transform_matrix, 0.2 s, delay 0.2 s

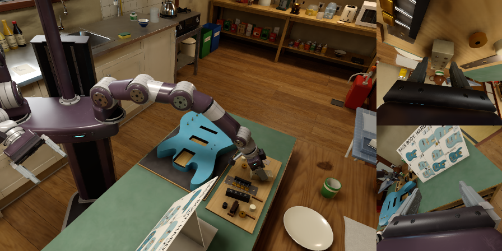R 378 43 1089, 48 72 -49, 64 -68 -37, 94. L 297 827 895, 12 56 -82, -98 20 0, 54. Base. Camera 950 356 1684, -77 15 -61, 15 99 6
right matrix: 0.602 0.636 0.483 0.378 0.134 -0.676 0.724 0.043 0.787 -0.371 -0.492 1.089; gripper: 0.094
left matrix: -0.162 -0.980 0.119 0.297 -0.803 0.201 0.561 0.827 -0.573 -0.005 -0.820 0.895; gripper: 0.054
base: 0.000 0.000 0.000

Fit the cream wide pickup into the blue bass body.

right matrix: 0.603 0.636 0.482 0.378 0.133 -0.676 0.725 0.043 0.787 -0.372 -0.492 1.089
left matrix: -0.162 -0.980 0.119 0.298 -0.803 0.201 0.560 0.826 -0.573 -0.005 -0.820 0.896
